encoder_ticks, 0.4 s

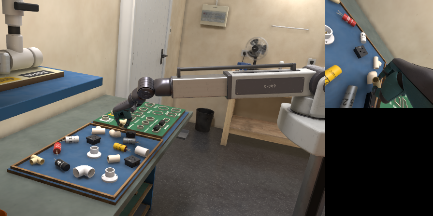R joints -3 81 189 -32 -54 28, 804 -45 883, -9 -27 -96, 95 -31 0, 0, tips 15 34 122, 15 66 123, 6 33 76, -8 29 69, -17 31 61. Torso joints 678. Base. Camera 622 1097 1337, 1 -95 -30, -99 -5 11
2019,2975,189,1687,1437,2367,0,15,34,122,15,66,123,6,33,76,-8,29,69,-17,31,61,678,0,0,2048

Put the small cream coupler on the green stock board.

2139,2968,135,1958,1558,2382,0,15,43,119,16,57,121,6,32,71,-8,29,64,-17,31,58,678,0,0,2048
